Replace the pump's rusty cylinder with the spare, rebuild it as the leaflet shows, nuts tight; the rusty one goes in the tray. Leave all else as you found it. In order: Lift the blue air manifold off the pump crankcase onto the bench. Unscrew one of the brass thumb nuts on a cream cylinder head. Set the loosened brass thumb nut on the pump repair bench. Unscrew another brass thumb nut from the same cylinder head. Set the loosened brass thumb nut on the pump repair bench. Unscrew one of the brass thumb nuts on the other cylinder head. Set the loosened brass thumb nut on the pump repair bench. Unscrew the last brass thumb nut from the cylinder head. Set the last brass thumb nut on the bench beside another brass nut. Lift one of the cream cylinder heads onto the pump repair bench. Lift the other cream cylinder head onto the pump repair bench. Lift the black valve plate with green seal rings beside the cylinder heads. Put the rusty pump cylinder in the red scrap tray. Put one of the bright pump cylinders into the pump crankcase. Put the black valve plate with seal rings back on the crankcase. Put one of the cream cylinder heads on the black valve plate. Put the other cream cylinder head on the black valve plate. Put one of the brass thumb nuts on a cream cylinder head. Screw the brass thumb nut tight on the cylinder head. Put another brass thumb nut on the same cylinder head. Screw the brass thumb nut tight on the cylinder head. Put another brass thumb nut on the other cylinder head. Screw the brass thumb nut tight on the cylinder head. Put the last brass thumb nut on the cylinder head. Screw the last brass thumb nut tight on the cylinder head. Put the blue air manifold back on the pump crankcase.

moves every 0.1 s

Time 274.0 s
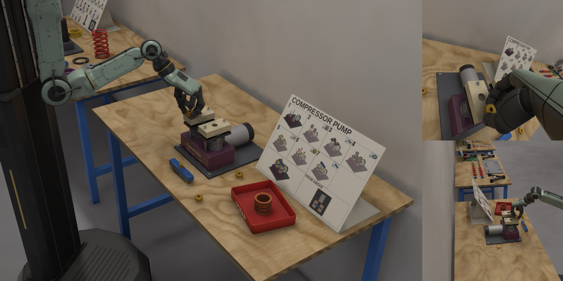C533 R477732657501600500595499468018t521538649i531575650m508575650r487551568e368696632

R500500498500533501500
R499500498500536501500
R499500498499536501500t498518494m500492497
R499500498499534501500t498517494m500493497
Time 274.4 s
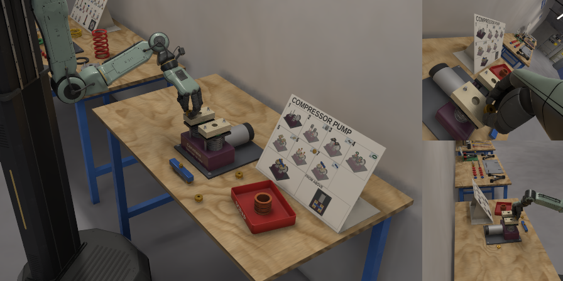C533 R477732657501600501566499425018t522538649i531575650m508574649r486551568e379696636

R499500498500525501500t499508498i499496499m500497499
R499500498500512502500t501500500i500501500m499500500
R498500497499496502500t501500500m500501500
R498500498500480501500t501500500i500502500
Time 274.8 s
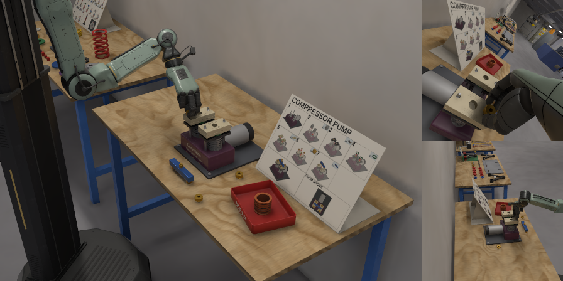C533 R477732657501600500550499414021t522535649i531575650m507574650r486551568e385696639

R499500499500469501500m500502500
R499500499500464501500t499500500i500502500m500502500
R499501499500463500500t498496499i500505500m500505500r500499501
R500501500501465500500t497494499i500507500m500506500r500498506
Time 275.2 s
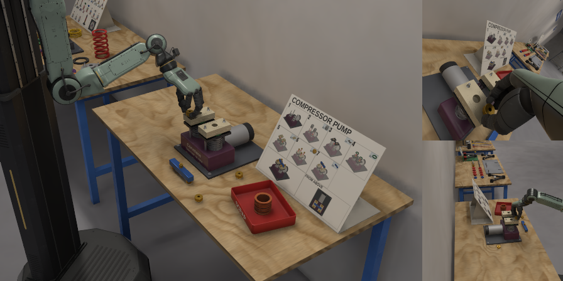C533 R477732656500600499586500449025t522534649i531579650m507577650r487551568e373696633

R500500500501468500500t497495499m501505500r500497508
R500499500500469499500i500502500r500498508
R499500500500470499500t499500500r500499506
R499500501501471499500i500499500m500501500r500500504
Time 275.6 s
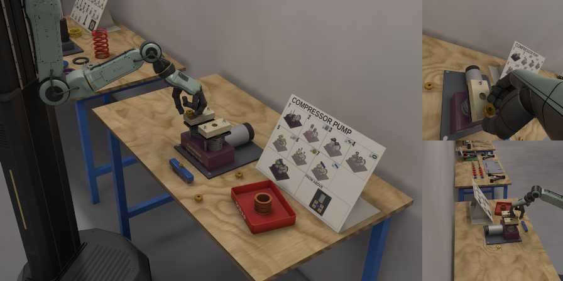C533 R477732656500600499600500493035t520529648i531583650m508582650r487548577e366695632

R500500500501471500500
R501500500501471500500
R501500500501472500500r500500501
R500500500500472500500
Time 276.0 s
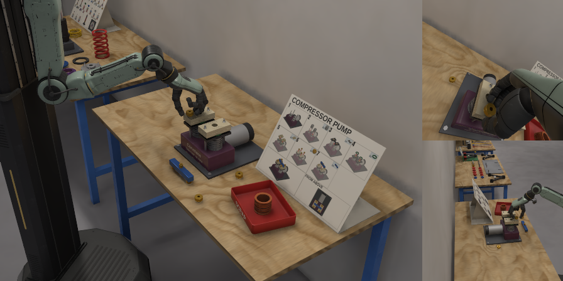C533 R477732656500600500593500536034t520530648i531583650m508583650r487548579e367696634

R500500500500471500500
R500500500500469500500
R500500500500466501500
R501500500501463501500
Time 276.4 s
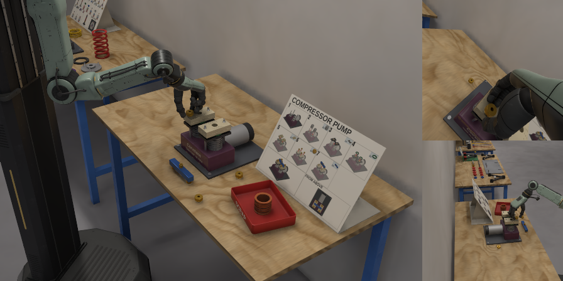C533 R476732657501600499566500575034t520530648i531583650m508583650r487548580e377696634

R501500499501460501500
R500499499500461501500t500502500i500497500m500497500
R500499500500465501500t500506500i500494500m500493500
R500500500500474501500t500509500i500491500m500490500
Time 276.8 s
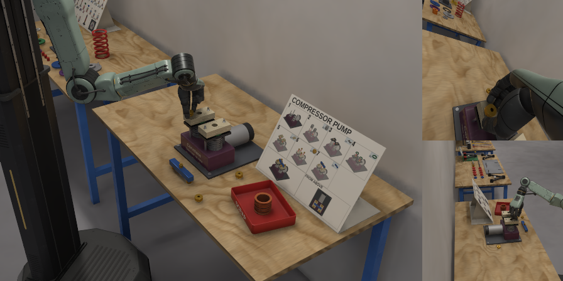C533 R477732656501600500514500599030t520531648i531580650m508580650r487548580e393694633

R500500500500486501500t500501500i500499500m500499500
R499500500499495501500t500505499i499498499m500498499r500500498
Rt501510497i499497498m500496497r500500496
R499500500500500501500t501507498i499497499m500497498
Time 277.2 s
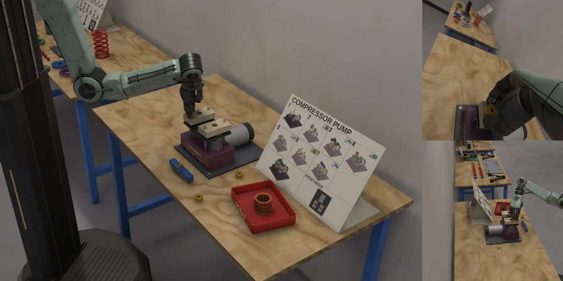C533 R477732656501600500501500600021t520537648i530576649m508577650r487548578e398694633

Rt500505499m500496499r500500496
Rt500506499i500497500m500495499r500500497
R499499500500507500500t501509498i500496499m500494498r500500497
R499499500500520500500r500501497
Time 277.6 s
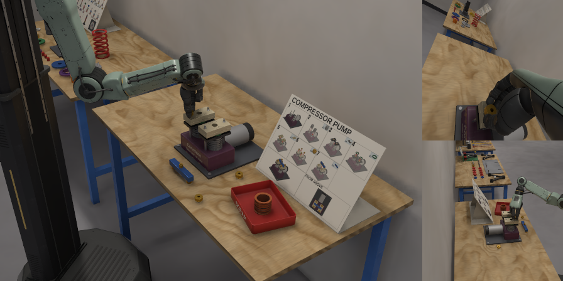C533 R477732657500600500506500600020t519537648i530575649m508577650r487548574e397694633

R500500500500532500500t501512497i499495499m500493498r500501497
R499500500500540499500t502514496i499495499m499492497r500501497
R499500499500542499500t502516495i499493498m499490497r500501497
R500500499500539499500r500501497
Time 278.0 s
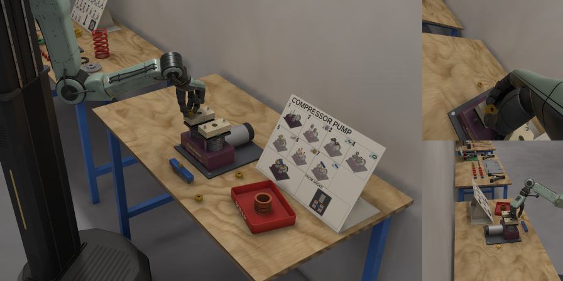C533 R476732657499600500557500582018t519538648i530575649m508577650r487550570e381696634

R500500499500536499500r500501498
R500500499499533499500r500502498
R500499499499531499500
R500499499500530499500
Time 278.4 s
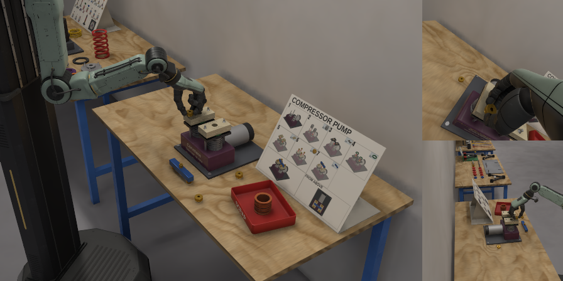C533 R477732657499600500590500544018t520539648i531575649m508576650r486552567e369696634

R500500499500529499500
R500500498499529500500
R500500498499529500500
R500500498500529499500
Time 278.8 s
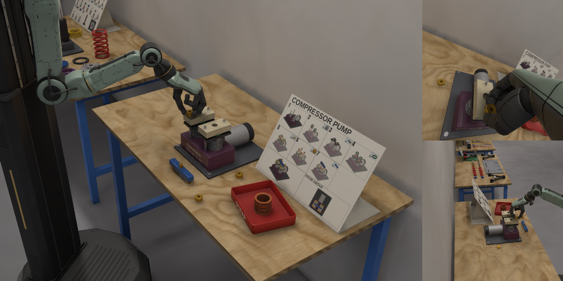C533 R477732657500600500600500501018t521539648i531575649m508576650r486552567e365695632

R500500498500529499500
R500500498499530500500
R500500498499531501500
R500500498500533501500
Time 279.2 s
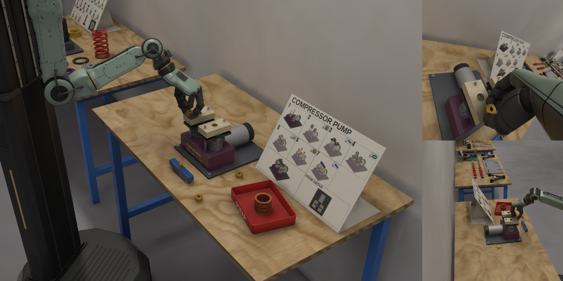C533 R477732657500600500591500458018t521538648i531575649m508575650r486552567e370696632

R500500498500536501500
R499500498499536501500
R499500497499534501500t499514496m500493497
R499499497499526501500t499507498i499496499m500497499
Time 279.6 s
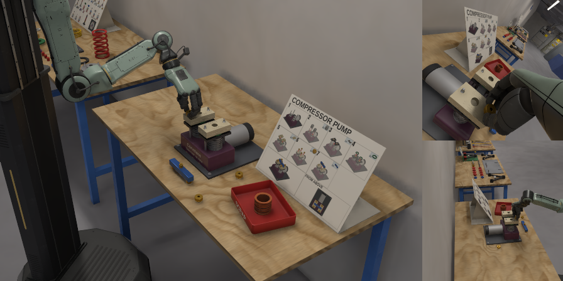C533 R477732657501600501557500418018t522538648i531575649m508575649r486552567e383696638

R499499497499513501500t500501500i500501500m500501500
R498500497499496501500t500500499
R498500498500480500500t500500499i500502500m500501500
R499500498500470500500t499500500m500502500
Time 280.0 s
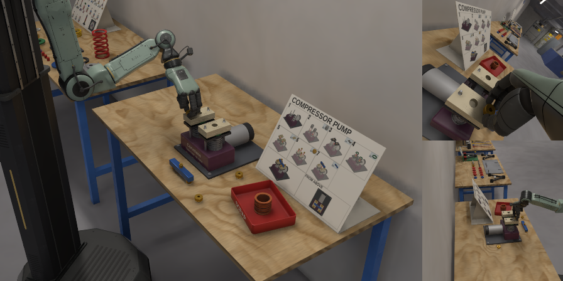C533 R477732657500600500559500419022t522535648i531576649m508575649r486552567e382696638

R500500499500464500500t499500500i500502500
R500499500500463500500t499497500i500504500m500505500
R500499500500466499500i500504500
R500499500501468499500t500498500m500503500
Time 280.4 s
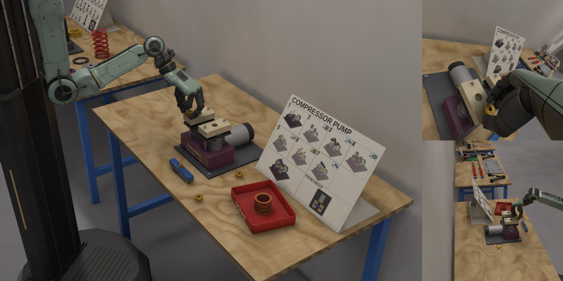C533 R477732656499600499592501460028t521533648i531580649m508580650r486552567e371696632

R500500500501469499500t499498500m500502500r500498505
R500500500500471499500m500502500r500498506
R500499500500472499500t499498500r500499506
R501499499501472499500r500499507
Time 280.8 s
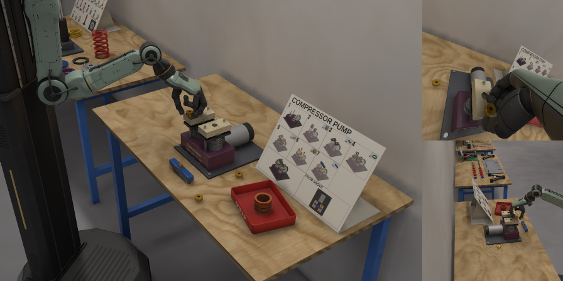C533 R476732657500600499600500504032t521531648i531582649m508582650r487550573e365695632

R501500499501472500500t499499501i500501501r500499506
R501500500500472500500t499499501r500498505
R500500500500472500500
R500500500501471500500
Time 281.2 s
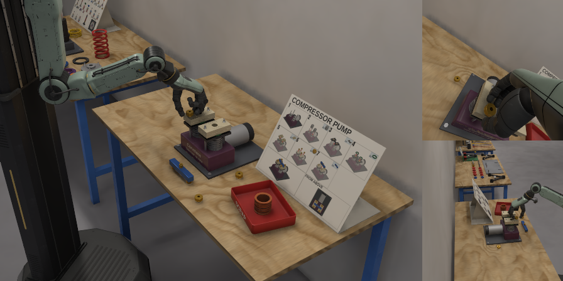C533 R476732657500600499589500546034t520530649i531583650m508583650r487548579e369696634

R500500500501468500500r500500501
R500500499500466500500
R501500499500464501500
R501500500500461501500
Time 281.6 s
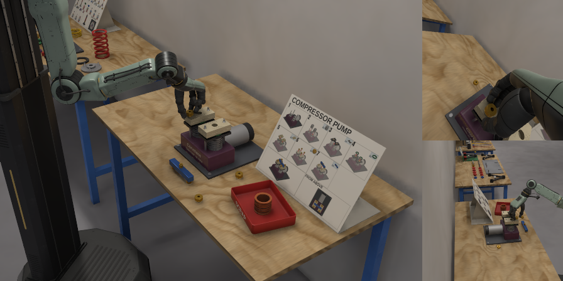C533 R477732656501600500555500584034t520529649i531583650m508583650r487548580e381696634

R500499500500461501500t500504500i500495500m500497501
R500499500500464501500t500508500i500493500m500494501
R500500500500474501500t500506500m500490500
R500500500499486501500t500505500i500493500m500494500
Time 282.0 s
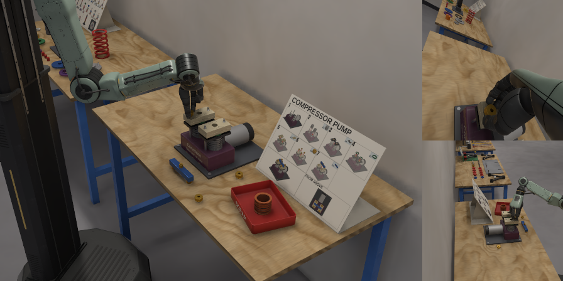C533 R477732657501600501506499600023t520535649i531577650m508577651r487548580e396694633

R500500500499502501500t500500499i500497499m500498499
R499500499500519501500t500507498i499496499m500496498r500500499
R499500499500532500500t501514496i498494498m500493497r500500496
R499500499500540500500t501515496m500492497
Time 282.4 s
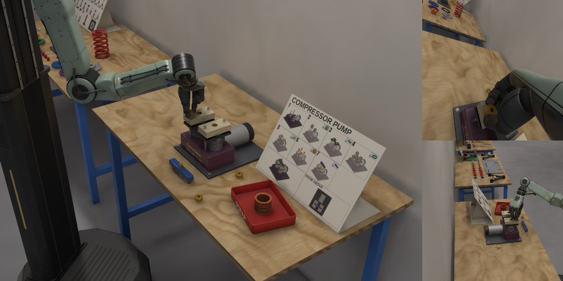C533 R477732657500600500528500596019t519537648i531574650m508577650r487548579e390695633

R500500499500542500500t502516495i499493497m500491496r500500496
R500500500500539499500t502517495i499491497m500489496r500500497
R500500500499536499500t502516495r500500497
R500500499500533499500r500500497
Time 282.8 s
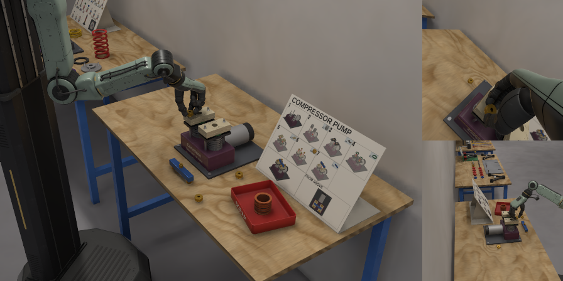C533 R477732657499600500577501564018t520538648i531574650m508576650r487548574e374696635

R500500499500531499500r500501497
R500499499499530499500
R500500499499529500500r500501497
R500500498500528500500
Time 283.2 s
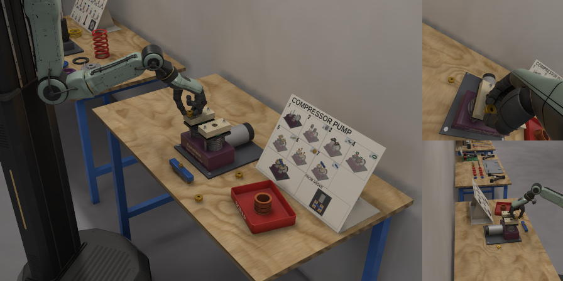C533 R477732657499600500597500523018t520538648i531574650m508576650r487549571e366696633

R500500498500529499500
R499500498499529499500r500501498
R499500498499529500500
R500500498500530501500
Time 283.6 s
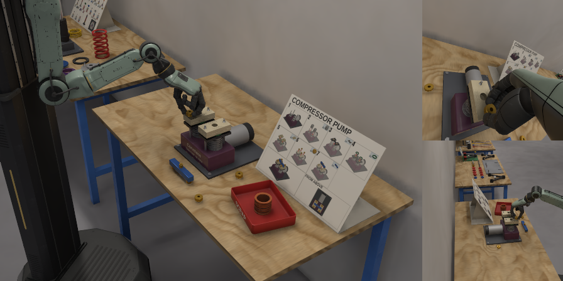C533 R477732657500600500598500480018t521538648i532574650m508576650r487550568e367696631

R500500498500531500500t500516495r500501499
R499500498499534500500
R499500498499536501500
R499500498499536501500
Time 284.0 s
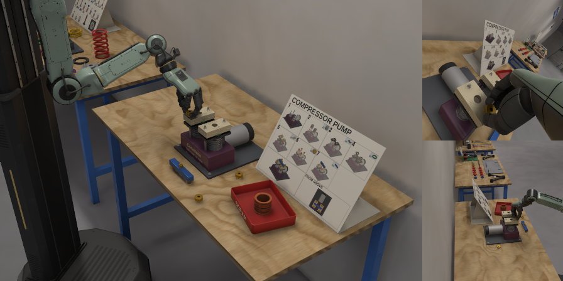C533 R477732657501600501576500435018t521538648i532574650m508575650r486551567e376696635

R499500497499534501500t499516495i498492497m499492496
R499500497500525501500t500508498i499496499m500496498
R498499497500513501500t500501500i500501500m500501500
R498499497499497501500t501500500
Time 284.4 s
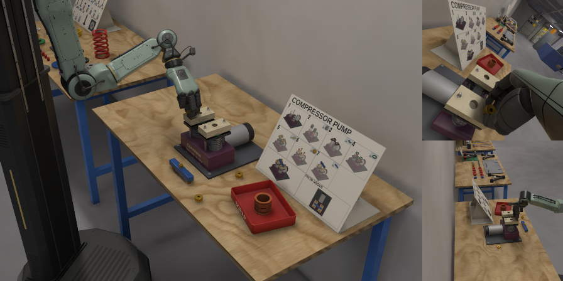C533 R477732657501600501548500412019t521536649i532574650m508575650r486551567e385695640

R498500498499480501500t500500499i500501500m500501500
R499500499500469500500t499500499i500501500m500502500
R499500499500465500500i500502500m500503500
R499500499500464500500t498496500i500506500m500506500r500499501
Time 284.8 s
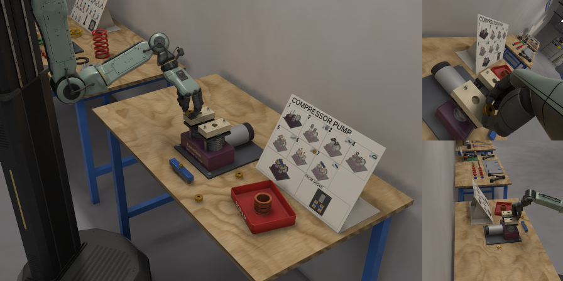C533 R477732656500600500578500438024t522534648i532577650m508577650r486551567e376696635

R500500500500466499500t497494500i499508499m500506500r500498506
R500500500500468499500r500499507
R500499500501469499500t499498500i499502500r500500508
R500500500501470499500r500499507
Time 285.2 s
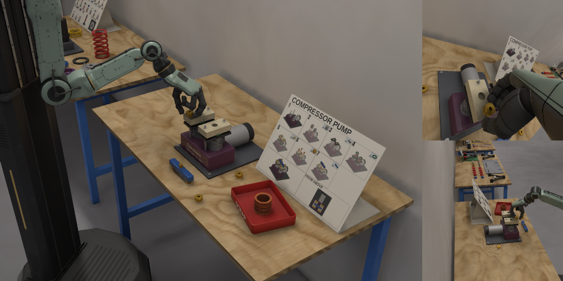C533 R477732656500600500598500482036t520529648i531584649m508583650r487550574e367696632

R500500500500471499500
R500500500500472500500i500499500r500499503
R500499500501472500500
R500500500501472500500r500500501
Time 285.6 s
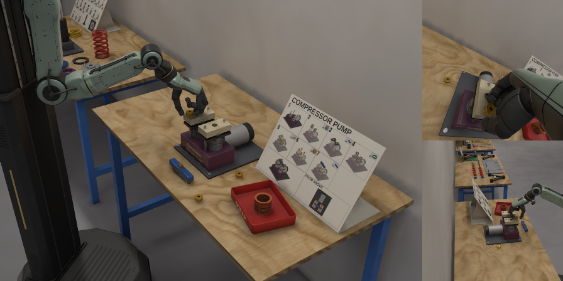C533 R477732656500600500597500526034t520530648i531583650m508583650r487549579e366696633

R500500500500472500500
R500500500500471500500
R501500499500469500500
R501500499500467500500
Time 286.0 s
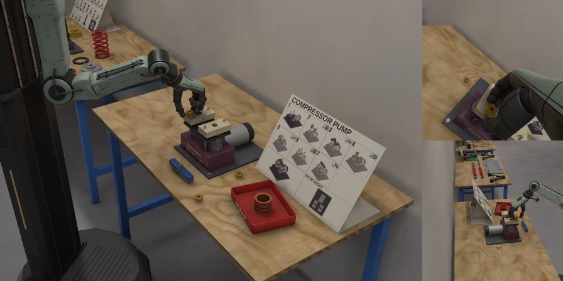C533 R477732656501600500575500566034t520530648i531583650m508583650r487549580e373696635

R500500500500463501500
R500500500500460501500
R501500500500461501500t500502501i500497500m500496500
R501500500500464501500t500505500i500494500m500493500
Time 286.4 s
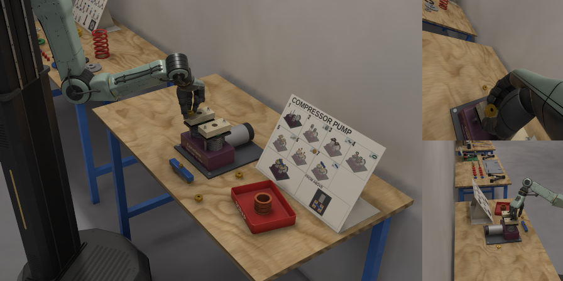C533 R477733657501600500527500596033t520530648i531582650m508582650r487549580e389695633

R500499500500473501500t500509500i500491500m500490500
R499499500500486502500t500505500i500495500m500495500
Rt500503500i500495500m500500499
Ri500499499m500497498
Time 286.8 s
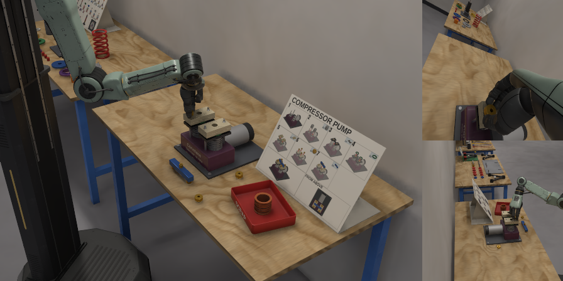C533 R477732657500600500501500600022t520535649i531575650m508577650r487549580e398694633

R499500499500500500500t500509497i499496498m500493497r500500497
Rt501516495i499493498m499489497r500500496
Rt502517495i499492498m499489496
R499500500500507500500m499489496r500500497
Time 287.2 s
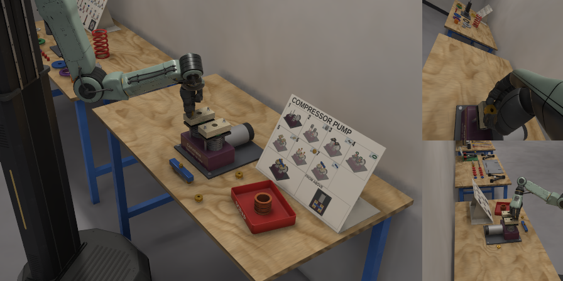C533 R477732657500600500501500600018t520537648i531574649m508576650r487549576e398694633

R499500500500520500500t501510497i499495498m500492497r500500497
R500500500499532500500t501511497i499496499r500500497
R499500499499540500500t501513496i499495498m500491497r500501497
R499500499500542500500t502516495i499493498m500490496r500501497
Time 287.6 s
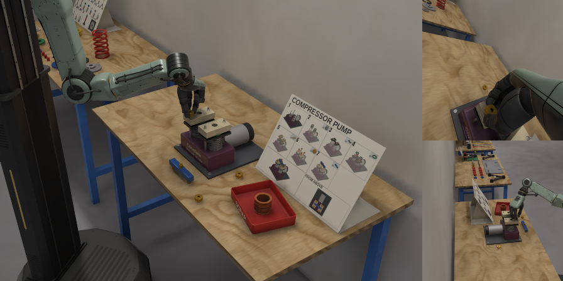C533 R477732657499600500543501590018t519538648i531574649m508576650r487549573e385696634

R500500499500539499500m500489496r500501497
R500500499500536499500r500501497
R499500499500533499500r500501497
R499500499499531499500
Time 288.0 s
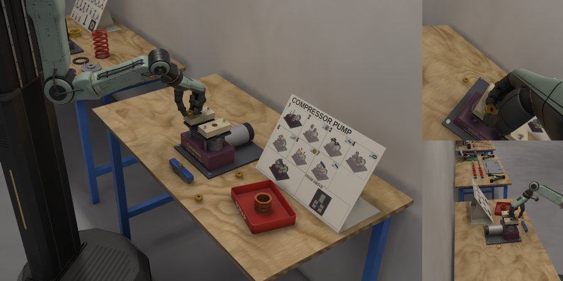C533 R477732657499600501584500554018t520538648i531574649m508576650r487550569e371696634

R500500499499530499500
R500500498500529499500
R499500498500529500500
R499500498499528500500
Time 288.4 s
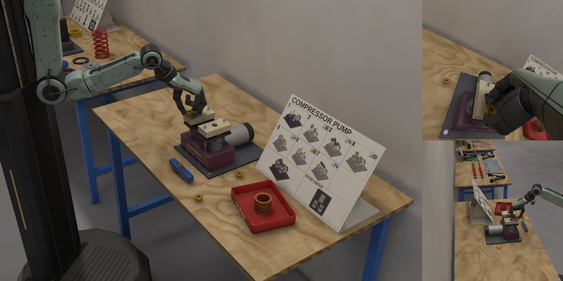C533 R477732657500600501599500512018t521538648i532574650m508576650r487551568e365695632

R500500498499528500500
R499500498500530500500
R499500498500531500500
R499500498499531500500
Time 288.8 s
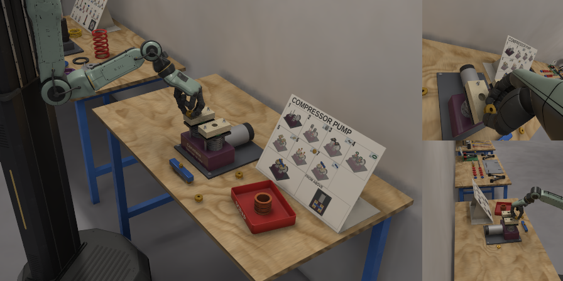C533 R477732657500600501595500468018t521538648i532574650m508575650r487551568e368696632

R499500498499533501500
R499500498499536501500t498515495i498491497r500501499
R499500498499536501500
R499500498499534501500t498515496i498492498m500492497
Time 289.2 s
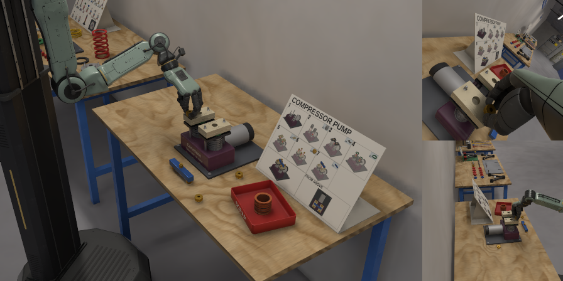C533 R477733657501600500567500425018t521537648i532574649m508574650r487551567e379696636

R499500498500526501500t499508498i499497499m500496499
R498500498500513501500t501501500i500501500m500501500r500499501
R498500498499496501500t501500500i500502500
R498500498499480500500m500501500
